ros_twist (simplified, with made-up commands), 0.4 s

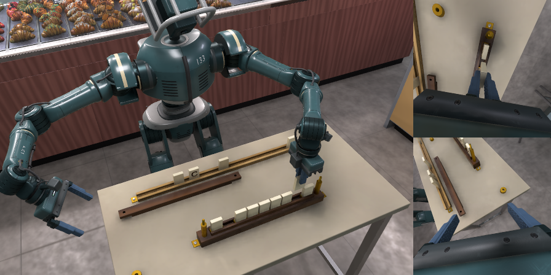R 473 -441 1036, 22 61 -76, 94 -34 0, 110. L 579 215 998, 0 0 -100, 100 0 0, 11. Base. Camera 1137 -306 1834, -69 26 -67, 37 93 -3

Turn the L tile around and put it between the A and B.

right_twist: {linear: {x: 0.000, y: 0.000, z: 0.000}, angular: {x: 0.00, y: 0.00, z: 0.00}}
right_gripper: {position: 0.110}
left_twist: {linear: {x: -0.002, y: -0.001, z: -0.083}, angular: {x: -0.02, y: 0.01, z: 0.02}}
left_gripper: {position: 0.000}
cmd_vel: {linear: {x: 0.000, y: 0.000}, angular: {z: 0.000}}
